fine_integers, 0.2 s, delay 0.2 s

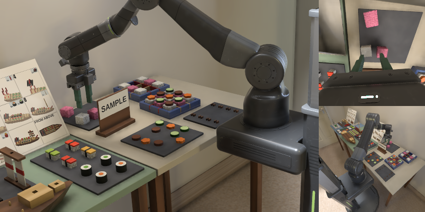R 700 220 84, 0 -1 -100, 16 -99 1, 46. Base. Camera -763 1358 800, 64 -67 -38, -74 -67 -6
69954,22036,8400,31251,2582,0,4635,0,0,0

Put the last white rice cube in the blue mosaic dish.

69744,24162,7961,31270,2756,-12,4635,2,5,5
